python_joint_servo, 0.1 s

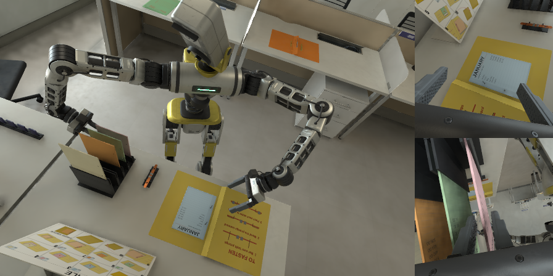R joints 148 64 114 93 34 86 2, 165 -440 156, 35 84 -42, -92 39 0, 24. L joints 110 43 -126 94 -28 38 -97, 501 96 236, 11 -73 -68, -93 17 -33, 110. Torso joints 462. Base. Camera 807 -175 1064, -56 19 -80, 9 98 17
right.servo_j([2.577, 1.121, 1.996, 1.630, 0.597, 1.505, 0.040])
right.gripper.move(0.024)
left.servo_j([1.920, 0.758, -2.199, 1.634, -0.489, 0.664, -1.686])
left.gripper.move(0.110)
torso.move(0.462)
base.move(0.000, 0.000, 0.000)

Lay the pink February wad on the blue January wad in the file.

right.servo_j([2.578, 1.120, 1.999, 1.634, 0.598, 1.499, 0.040])
